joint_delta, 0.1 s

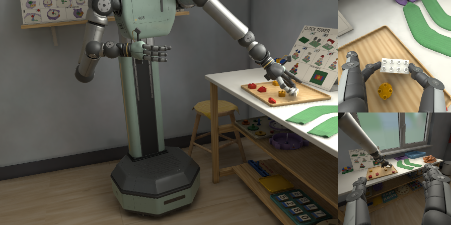R joints -4 21 12 130 -63 -1 136, 491 -96 1020, 54 84 -7, 84 -54 -2, 126, tips 0 -75 145, 23 74 147, 0 74 147, -23 74 147. L joints 96 -20 140 84 4 -12 -30, 707 417 804, 56 41 -72, 58 -82 -2, 56, tips 0 39 144, 23 -87 141, 0 -35 146, -23 -93 137. Torso joints 702. Base. Camera 1791 -694 1253, -86 39 -34, 44 90 -7

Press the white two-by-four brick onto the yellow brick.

R500500500500500500500500 L547476507593504476510485t500464488i500498499m500551476r500505504 B500500500
